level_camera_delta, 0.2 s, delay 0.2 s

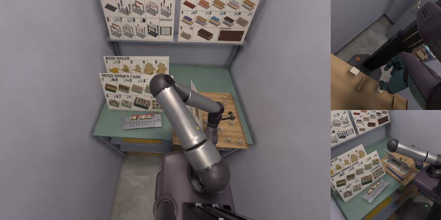R 273 745 238, -6 100 -1, -5 -1 -100, 18, tips 15 24 124, 15 71 125, 6 43 74, -10 41 66, -21 39 59. Base. Head 3 57. Camera 843, 0 84 54, 100 0 0

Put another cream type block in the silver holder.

R582488519502426497501t500500500i500500500m500500500r500500500l500500500 B500500500
